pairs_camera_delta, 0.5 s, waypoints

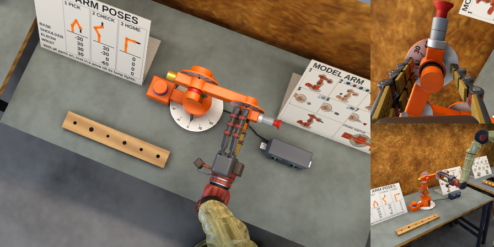R 168 -15 1121, 35 -93 16, 36 28 89, 64. Base. Camera 1417, 0 -17 -99

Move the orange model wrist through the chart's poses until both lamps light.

position x=+2 y=-2 z=+0 rotation rx=-0.2 ry=-0.1 rz=+0.2 grip=-30 | base forward=+0 left=+0 turn_left=+0.1
